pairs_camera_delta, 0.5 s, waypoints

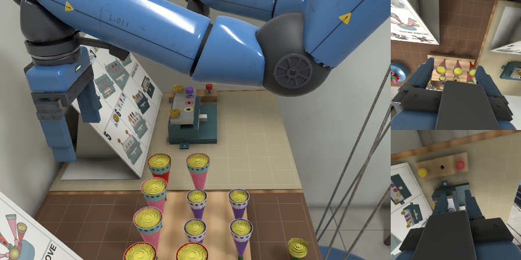R 14 -172 1063, 6 84 54, 100 -2 -7, 40. L -180 4 565, 5 84 55, 12 -55 83, 94. Base. Camera 1343, -5 -84 -55

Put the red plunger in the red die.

R: position x=+26 y=+9 z=+68 rotation rx=+0.2 ry=+0.1 rz=-0.1
